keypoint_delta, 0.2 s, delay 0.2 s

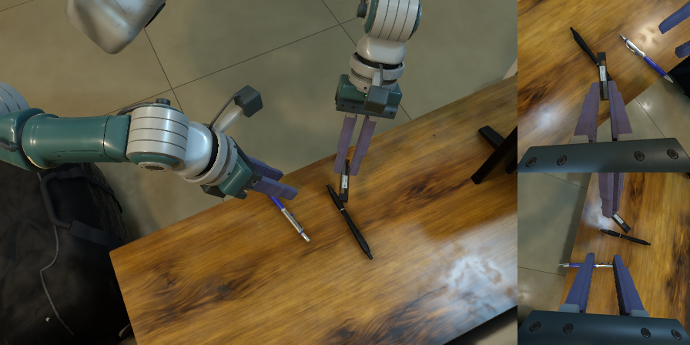R 8 577 270, 56 81 14, 51 -21 -83, 27. L 110 611 315, -16 88 -45, -98 -11 13, 12. Camera 671, -4 89 45, 100 4 0

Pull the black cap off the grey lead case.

R500500500 L495496486481504525465498504
